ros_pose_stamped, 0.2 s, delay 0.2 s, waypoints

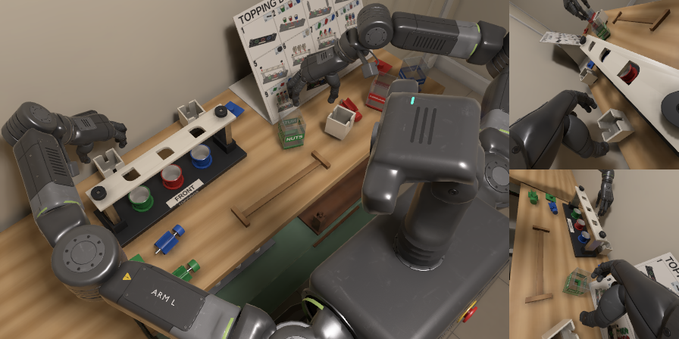R 449 -239 146, 0 0 -100, 64 77 0, 68, tips 15 5 124, 24 88 125, 7 88 125, -10 40 66, -22 39 59. L 670 216 111, 26 0 -97, 4 100 0, 68, tips 15 -5 124, 24 -88 125, 6 -88 125, -10 -40 66, -21 -39 59. Base. Camera -15 331 905, 43 -36 -83, -65 -76 -1
right_pose: {position: {x: 0.4489, y: -0.2388, z: 0.1464}, orientation: {x: -0.343, y: -0.939, z: 0.000, w: 0.000}}
right_gripper: {position: 0.0678}
right_thumb: {thumb_x: 0.0147, thumb_y: 0.0054, thumb_z: 0.1241}
right_index: {index_x: 0.0240, index_y: 0.0882, index_z: 0.1254}
right_middle: {middle_x: 0.0066, middle_y: 0.0883, middle_z: 0.1250}
right_ring: {ring_x: -0.0095, ring_y: 0.0397, ring_z: 0.0658}
right_little: {little_x: -0.0216, little_y: 0.0395, little_z: 0.0590}
left_pose: {position: {x: 0.6702, y: 0.2156, z: 0.1114}, orientation: {x: 0.019, y: 0.991, z: 0.000, w: 0.130}}
left_gripper: {position: 0.0682}
left_thumb: {thumb_x: 0.0151, thumb_y: -0.0051, thumb_z: 0.1242}
left_index: {index_x: 0.0237, index_y: -0.0883, index_z: 0.1252}
left_middle: {middle_x: 0.0061, middle_y: -0.0883, middle_z: 0.1251}
left_ring: {ring_x: -0.0097, ring_y: -0.0404, ring_z: 0.0660}
left_little: {little_x: -0.0209, little_y: -0.0390, little_z: 0.0593}
base: {forward: 0.0000, left: 0.0000, turn_left: 0.000}

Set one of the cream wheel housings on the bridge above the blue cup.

right_pose: {position: {x: 0.4300, y: -0.2719, z: 0.1348}, orientation: {x: -0.182, y: -0.983, z: 0.001, w: 0.002}}
right_gripper: {position: 0.0677}
right_thumb: {thumb_x: 0.0148, thumb_y: 0.0061, thumb_z: 0.1241}
right_index: {index_x: 0.0239, index_y: 0.0877, index_z: 0.1253}
right_middle: {middle_x: 0.0066, middle_y: 0.0877, middle_z: 0.1250}
right_ring: {ring_x: -0.0095, ring_y: 0.0402, ring_z: 0.0652}
right_little: {little_x: -0.0215, little_y: 0.0396, little_z: 0.0592}
left_pose: {position: {x: 0.6702, y: 0.2157, z: 0.1114}, orientation: {x: 0.020, y: 0.991, z: -0.001, w: 0.130}}
left_gripper: {position: 0.0681}
left_thumb: {thumb_x: 0.0152, thumb_y: -0.0050, thumb_z: 0.1242}
left_index: {index_x: 0.0237, index_y: -0.0885, index_z: 0.1252}
left_middle: {middle_x: 0.0061, middle_y: -0.0885, middle_z: 0.1251}
left_ring: {ring_x: -0.0097, ring_y: -0.0406, ring_z: 0.0660}
left_little: {little_x: -0.0209, little_y: -0.0391, little_z: 0.0592}
base: {forward: 0.0000, left: -0.0001, turn_left: 0.000}
